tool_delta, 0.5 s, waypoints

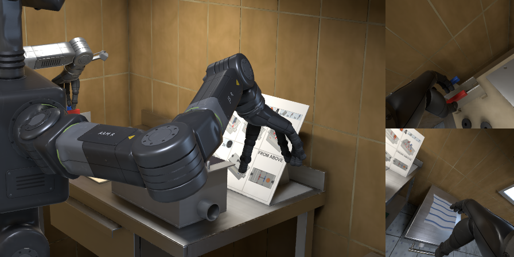R 156 448 1241, 0 100 0, 87 0 49, 96, tips 15 -12 123, 21 106 124, 4 106 125, -13 107 122, -28 104 102. L -412 557 2111, 0 100 0, 65 0 -76, 27, tips 15 -26 125, 24 -67 126, 7 -68 125, -10 -41 65, -21 -39 59. Base. Camera 723, 0 29 96, 100 -1 0

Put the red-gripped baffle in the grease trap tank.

R500500500t500500500 L500500525500500500498t500498500i500501500m500501500r500500500l500499499 B500500500
